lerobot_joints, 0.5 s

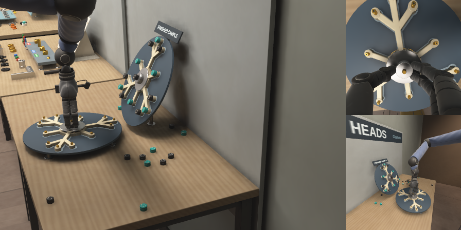R joints 78 66 -109 118 -66 -18 -88, 542 -411 79, 0 0 -100, -67 -74 0, 34, tips 0 -28 176, 15 28 178, -15 28 178. Torso joints 897. Base. Camera -594 -1781 822, 73 56 -39, 60 -80 -2
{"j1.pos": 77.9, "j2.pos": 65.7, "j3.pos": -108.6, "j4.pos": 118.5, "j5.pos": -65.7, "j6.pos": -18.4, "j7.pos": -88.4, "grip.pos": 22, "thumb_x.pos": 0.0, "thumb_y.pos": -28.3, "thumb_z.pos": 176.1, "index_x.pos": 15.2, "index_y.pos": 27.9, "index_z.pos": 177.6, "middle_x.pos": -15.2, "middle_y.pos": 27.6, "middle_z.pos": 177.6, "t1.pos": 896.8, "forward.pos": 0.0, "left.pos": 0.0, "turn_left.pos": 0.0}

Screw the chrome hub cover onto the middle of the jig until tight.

{"j1.pos": 76.4, "j2.pos": 66.0, "j3.pos": -106.9, "j4.pos": 118.2, "j5.pos": -66.2, "j6.pos": -18.7, "j7.pos": -32.5, "grip.pos": 13, "thumb_x.pos": 0.0, "thumb_y.pos": -9.7, "thumb_z.pos": 169.8, "index_x.pos": 15.2, "index_y.pos": 14.4, "index_z.pos": 173.8, "middle_x.pos": -15.2, "middle_y.pos": 13.8, "middle_z.pos": 173.8, "t1.pos": 897.1, "forward.pos": 0.0, "left.pos": 0.0, "turn_left.pos": 0.0}
